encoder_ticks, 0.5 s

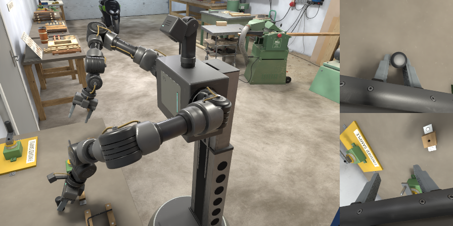R joints 122 36 -124 130 -62 -18 99, 526 -250 174, 50 1 -87, -85 18 -49, 70. L joints 97 19 -123 93 -42 -24 -32, 653 137 27, 53 -11 -84, -21 -98 0, 27. Torso joints 763. Base. Camera 524 908 807, -34 -80 -50, -92 40 0
3438,2456,641,3523,1340,1838,3172,70,3146,2265,648,3107,1566,1776,1689,27,763,0,0,2048

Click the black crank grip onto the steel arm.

3439,2456,641,3525,1340,1837,3172,70,3178,2266,660,3129,1537,1791,1710,0,763,0,0,2048
